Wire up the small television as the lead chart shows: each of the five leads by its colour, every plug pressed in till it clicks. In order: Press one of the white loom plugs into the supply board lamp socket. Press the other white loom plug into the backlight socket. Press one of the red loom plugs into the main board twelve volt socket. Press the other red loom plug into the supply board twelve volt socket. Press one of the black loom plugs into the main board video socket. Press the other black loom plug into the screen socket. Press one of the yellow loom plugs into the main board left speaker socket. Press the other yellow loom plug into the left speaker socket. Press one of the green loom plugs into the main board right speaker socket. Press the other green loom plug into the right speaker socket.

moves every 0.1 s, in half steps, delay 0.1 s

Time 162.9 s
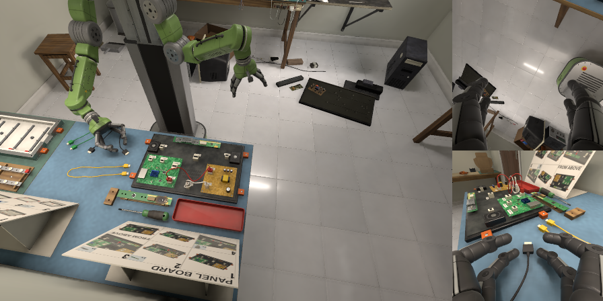C557 R384694387571540442437500422044t518470630i518530631m482523646r482477646e349623484 L526661447523596514405525480126t518574647i518426647m482426647r482574647e449631470

R507514496498500499500
R505506497
R502504501
hold
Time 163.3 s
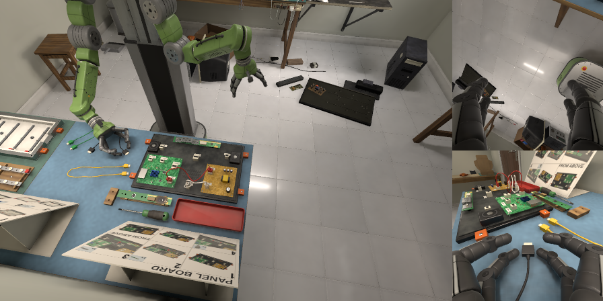C557 R386698385571538442437500423044t518470630i518530631m482523646r482477646e349625481 L526661447523596514405525480126t518574647i518426647m482426647r482574647e449631470

hold
hold
Rm500487499r500513499
Rm500481493r500519493
Rm500481493r500519493
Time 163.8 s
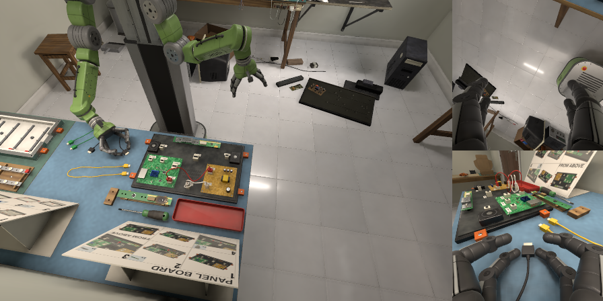C557 R386698385571538441437500423044t518470630i518530631m482518646r482482646e349625481 L526661447523596514405525480126t518574647i518426647m482426647r482574647e449631470

Rm500481492r500519492
Rm500482492r500518492
hold
hold
hold
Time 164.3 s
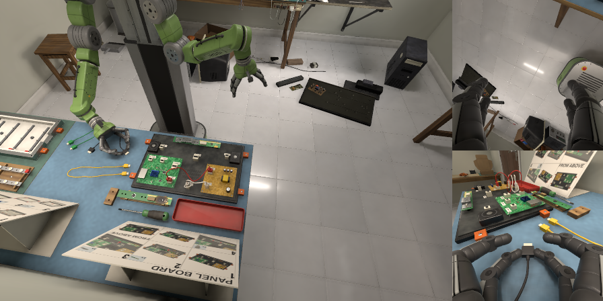C557 R386698385571538441437500423044t518470630i518530631m482517645r482483645e349625481 L526661447523596514405525480126t518574647i518426647m482426647r482574647e449631470

hold
R499494502501496502500
R500486500503492503500
R498476499506486508500
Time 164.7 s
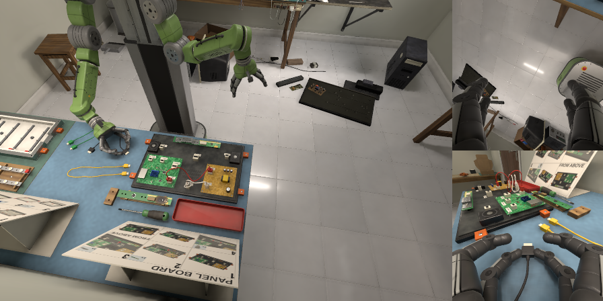C557 R386698385571539442437500422044t518470630i518530631m482517645r482483645e349625481 L526661447523596514405525480126t518574647i518426647m482426647r482574647e449631470

R498468501509480513500
R495456505510472517500
R491446510511466520500
R484440518512462524500
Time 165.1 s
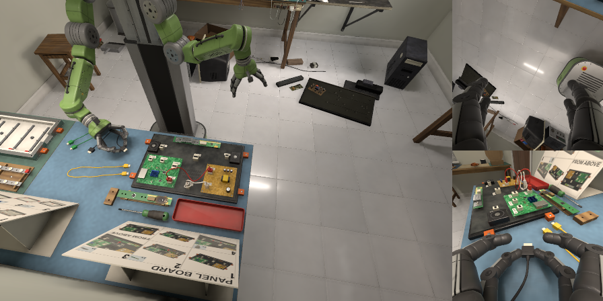C557 R386692386575548455449499414044t518470630i518530631m482517645r482483645e349621479 L526661447523596514405525480126t518574647i518426647m482426647r482574647e449631470

R478438525511462526500
R473438530511462526500
R472442534509462526500
R475448530506468523500
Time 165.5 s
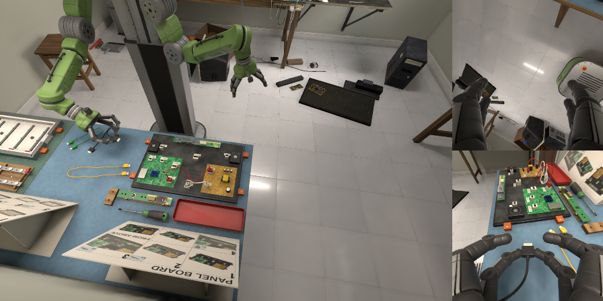C557 R382681390574563476470499405044t518470630i518530631m482517645r482483645e348614476 L526661447523596514405525480126t518574647i518426647m482426647r482574647e449631470

R480458526503474518500
R486470519503480511500
R492482512502486507500
R496492507
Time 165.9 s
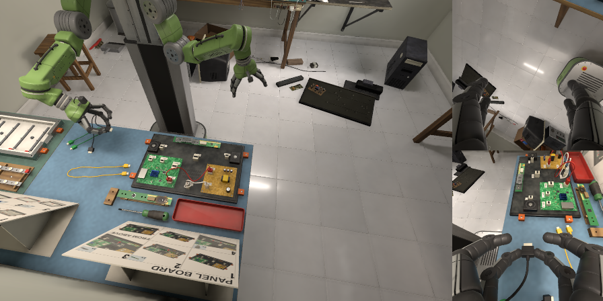C557 R377671397567574494492500400044t518470630i518530631m482517645r482483645e348609475 L526661447523596514405525480126t518574647i518426647m482426647r482574647e449631470

hold
hold
hold
B500502500
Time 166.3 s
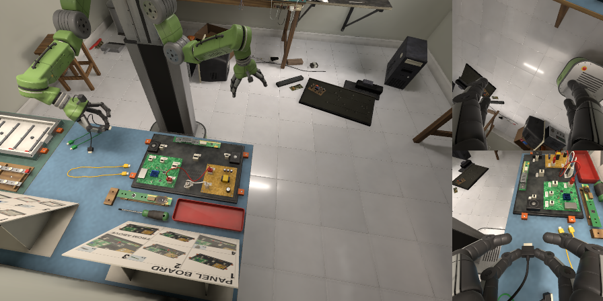C557 R376670398566575496495500400044t518470630i518530631m482517645r482483645e348608475 L526661447523596514405525480126t518574647i518426647m482426647r482574647e449631470

B502509500
B504518500
B507528500
B509537500
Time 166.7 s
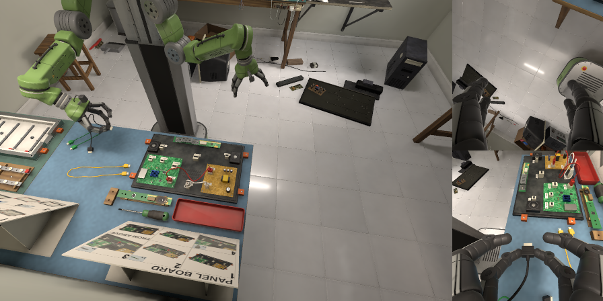C557 R379670397566575496495500400044t518470630i518530631m482517645r482483645e351608473 L528661446523596514405526480126t518574647i518426647m482426647r482574647e452631469

B511545500
B512550500
B514555499
B515559499
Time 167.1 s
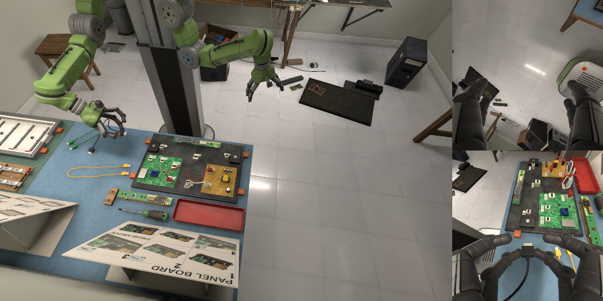C557 R397670389566575497495500400044t518470630i518530631m482517645r482483645e368608466 L547661438523596514405525480126t518574647i518426647m482426647r482574647e470631461

B515561500
B514561500
B514560500
B514556500
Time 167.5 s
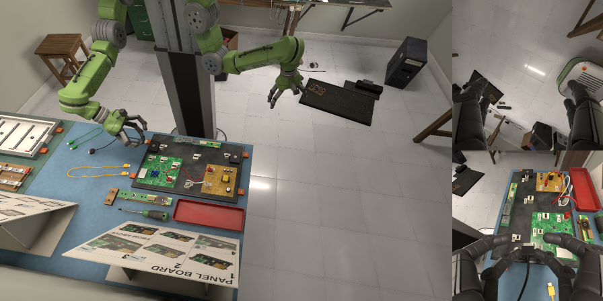C557 R418670380566575497495500400044t518470630i518530631m482517645r482483645e392608456 L568661429523596514405525480126t518574647i518426647m482426647r482574647e494631451

B513552500
B511547500
R493498502500500500500 B509538499
R495498503 B507529500
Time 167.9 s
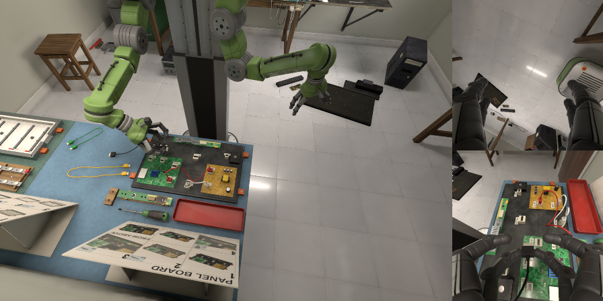C557 R443670370566575497495500400044t518470630i518530631m482517645r482483645e414608447 L593662419522596514405525480126t518574647i518426647m482426647r482574647e515631442

B505521500
B503512500
hold
hold
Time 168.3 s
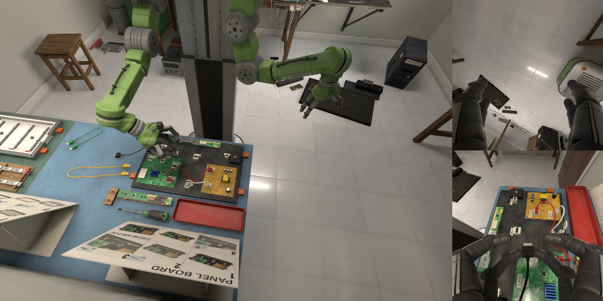C557 R452670366565576497495500400044t518470630i518530631m482517645r482483645e423608443 L602662415522596514405525480126t518574647i518426647m482426647r482574647e524631439

hold
hold
hold
hold
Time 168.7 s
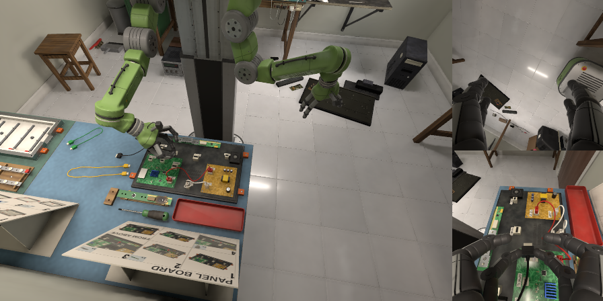C557 R451670366566575496494500400044t518470630i518530631m482517645r482483645e423608443 L601661415523596514405525480126t518574647i518426647m482426647r482574647e524631439

hold
hold
hold
hold
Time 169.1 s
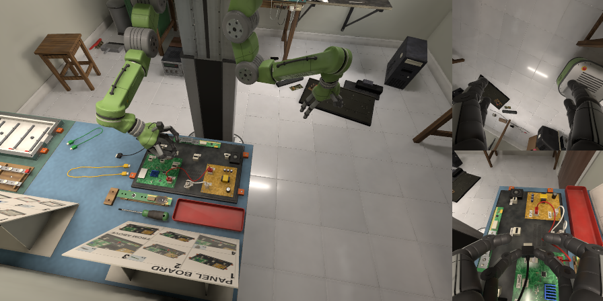C557 R452670366565576497495500400044t518470630i518530631m482517645r482483645e423608443 L601662415523596514405525480126t518574647i518426647m482426647r482574647e524631438

hold
hold
hold
hold
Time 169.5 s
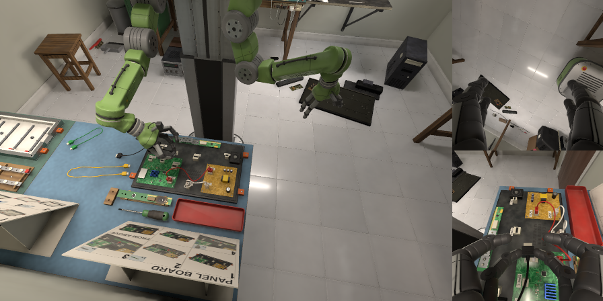C557 R451670366566575497495500400044t518470630i518530631m482517645r482483645e423608443 L601661415523596514405525480126t518574647i518426647m482426647r482574647e524631438

R500500500499496502500
R498502499500492506500
R497506497501484513500
R497508495500478516500
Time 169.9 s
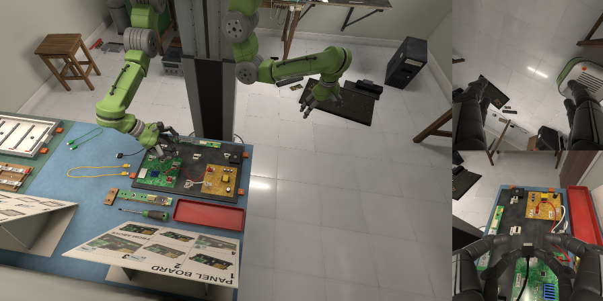C557 R451670366564577498497500400044t518470630i518530631m482517645r482483645e423608442 L601661415523596514405525480126t518574647i518426647m482426647r482574647e524631438

R498510493498470522500
R497514495497462526500
R497516497494458529500
R499514498490460528500
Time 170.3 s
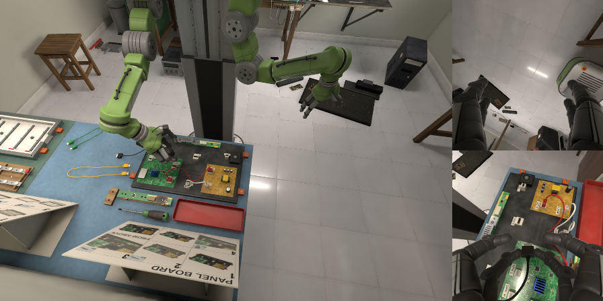C557 R451673365553584508515500401044t518470630i518530631m482517645r482483645e424608435 L601661415523596514405525480126t518574647i518426647m482426647r482574647e524631438

R499514502488460528500
R500514506486458529500
R502516509484458529500
R502516509482458526500
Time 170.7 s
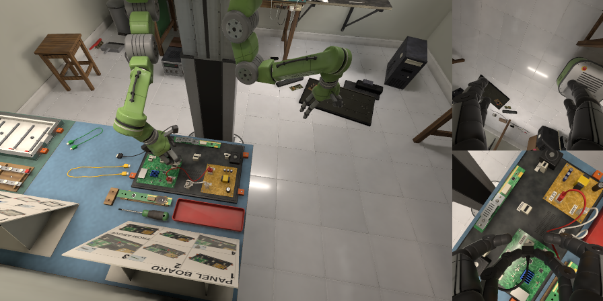C557 R450677365528595515548500412044t518470630i518530631m482517645r482483645e427608432 L601661415523596514405525480126t518574647i518426647m482426647r482574647e524631438

R500514508481458524500
R499514510479458521500
R497516512478458521500
R497518510476458520500
